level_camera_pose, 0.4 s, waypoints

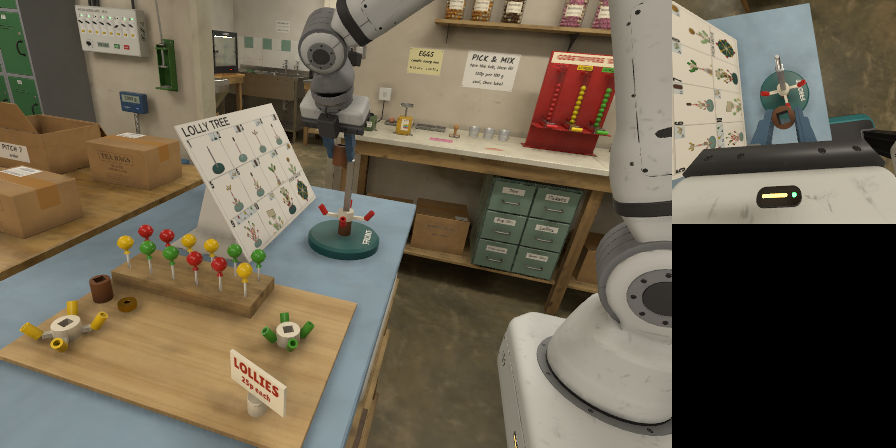R 24 181 725, 18 84 51, 94 1 -34, 28. Base. Camera 421, 3 42 91, 100 -8 0
R506545431518584551594501466028 B500500500

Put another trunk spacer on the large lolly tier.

R509534445521583551592500462000
